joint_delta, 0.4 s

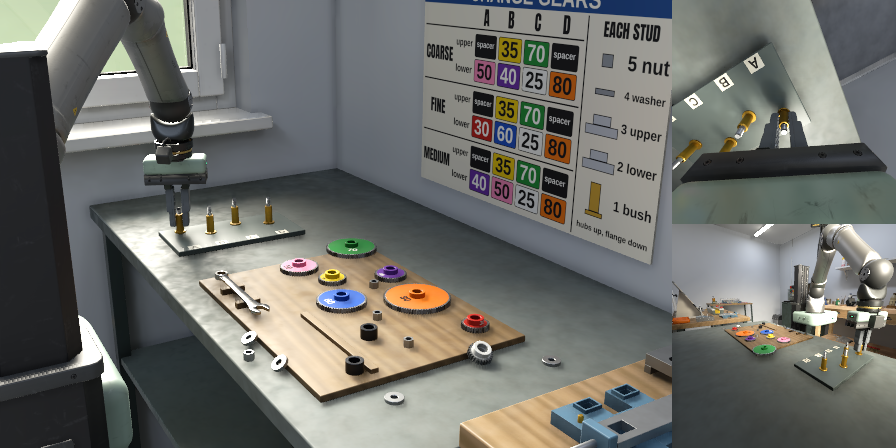R joints 45 49 12 82 -12 51 -5, 525 -367 42, 0 0 -100, 41 91 0, 13. Torso joints 512. Base. Camera -875 54 506, 84 -45 -32, -48 -88 -1

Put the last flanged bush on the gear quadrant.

R499504499500500496500487
